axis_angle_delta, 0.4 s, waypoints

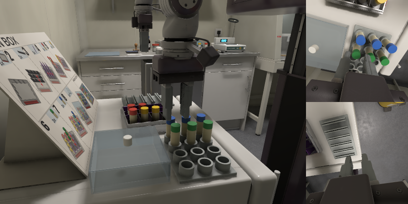R 450 -210 202, 0 0 -100, 1 -100 0, 22. L 448 212 103, -1 0 -100, -100 -9 1, 31. Base. Camera 577 602 276, -18 -92 -34, -98 20 0

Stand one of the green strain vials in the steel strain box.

right position: 0.0 0.0 0.0
left position: 0.0 0.6 -0.8; rotation: 0.08 -0.06 -1.00 4.5
base: 0.0 0.0 0.0
